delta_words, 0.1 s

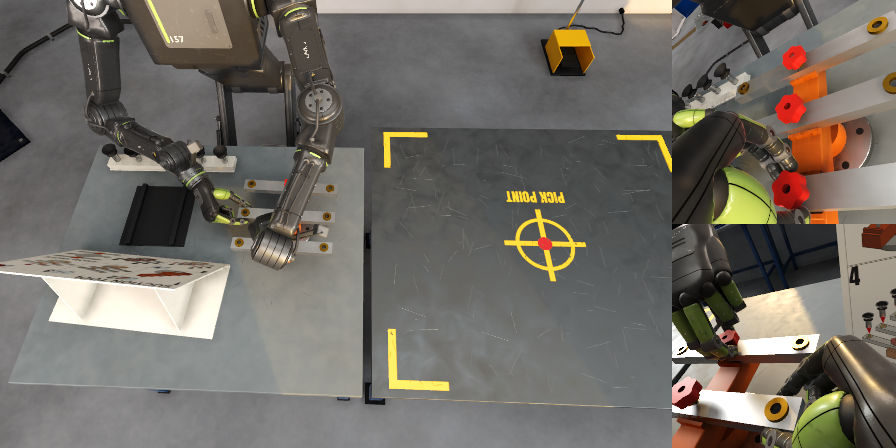R -257 884 479, 84 54 -6, -7 1 -100, 14, tips 15 26 124, 15 64 125, 6 45 62, -10 43 56, -22 42 51. L -159 862 390, -2 100 0, 33 0 -95, 30, tips 16 -23 125, 24 -67 125, 7 -67 125, -10 -42 56, -22 -42 51. Base. Camera 965, -2 89 45, 100 3 0

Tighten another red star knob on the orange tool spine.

R right 0 close 13t504533487i507467484m500500500r500500500l501499501 L right 1 ccw 13 tipright 1 open 16t499510499i500489500m500489500r500501502l500501501 B500500500
